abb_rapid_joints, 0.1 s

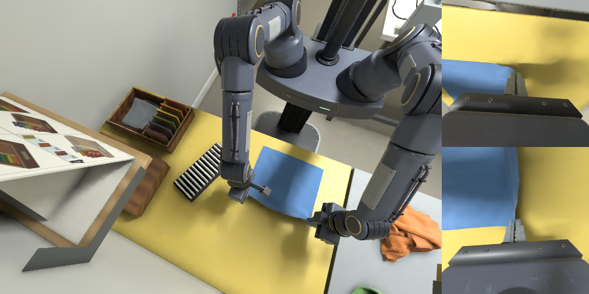R joints -6 67 -4 74 -6 39 -81, 568 -86 39, 0 21 -98, 100 1 0, 2. L joints -15 69 -34 77 39 44 62, 566 152 41, 1 -26 -97, 100 1 1, 2. Torso joints 585. Base. Camera 740 -70 801, -36 -21 -91, -43 90 -4
T_ROB_R: MoveAbsJ [-6.1,67.4,-4.3,74.3,-6.2,39.1,-81.4], vmax, fine, tool0;
T_ROB_R: g_MoveTo 1.9;
T_ROB_L: MoveAbsJ [-15.0,69.0,-33.9,76.8,39.1,44.5,62.2], vmax, fine, tool0;
T_ROB_L: g_MoveTo 1.9;
Set_torso [584.6];
Set_base [0.0,0.0,0.0];

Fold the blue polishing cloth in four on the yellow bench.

T_ROB_R: MoveAbsJ [-6.4,66.7,-4.6,74.9,-6.4,39.5,-81.0], vmax, fine, tool0;
T_ROB_R: g_MoveTo 0.0;
T_ROB_L: MoveAbsJ [-15.2,68.2,-34.0,77.8,39.0,44.4,61.8], vmax, fine, tool0;
T_ROB_L: g_MoveTo 0.0;
Set_base [0.1,0.0,0.0];
